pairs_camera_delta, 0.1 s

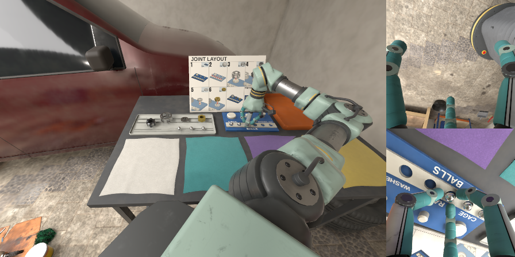R 273 -30 712, 0 74 67, -100 2 -3, 24, tips 0 -22 146, 16 10 146, -17 10 146. L -489 368 66, 0 74 67, 62 -53 58, 142, tips 0 82 147, 71 -41 147, -71 -41 147. Base. Head -52 42. Camera 488, 0 -74 -67

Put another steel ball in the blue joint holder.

R: position x=+0 y=+1 z=+0 rotation rx=-0.1 ry=+0.0 rz=+0.0 grip=-13 thumb thumb_x=+0 thumb_y=+6 thumb_z=-2 index index_x=-8 index_y=-5 index_z=-4 middle middle_x=+8 middle_y=-5 middle_z=-4 | L: position x=+0 y=+0 z=+0 | base forward=+0 left=+0 turn_left=+0.0
